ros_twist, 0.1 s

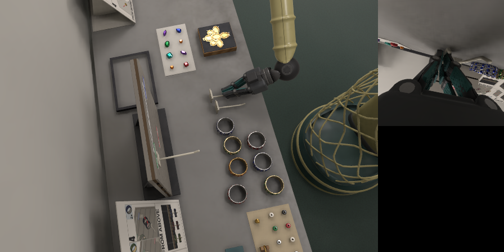R 690 -329 30, 88 -20 -43, 22 97 0, 4. Base. Camera 994 88 1063, -10 -32 -94, -91 41 -4

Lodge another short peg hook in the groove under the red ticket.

twist: {linear: {x: 0.024, y: 0.015, z: 0.123}, angular: {x: 0.03, y: 0.19, z: 0.00}}
gripper: {position: 0.000}
cmd_vel: {linear: {x: 0.000, y: 0.000}, angular: {z: 0.00}}
